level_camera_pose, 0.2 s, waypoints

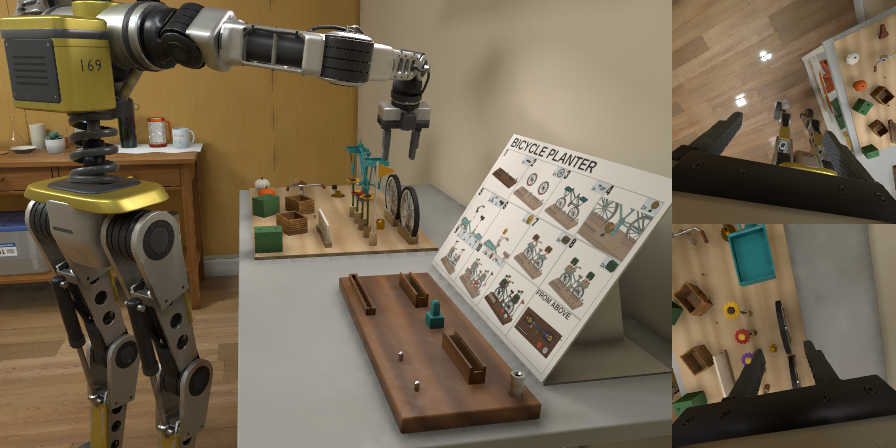R 151 218 1242, -4 97 25, 98 0 18, 54. L -493 22 1493, 0 100 0, 89 0 -46, 110. Base. Camera 404, 0 30 95, 100 -1 0
R538554561496597525598500518054 L377506623500600500589500454110 B500500500

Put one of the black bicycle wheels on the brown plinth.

R538557562496596526599500517035
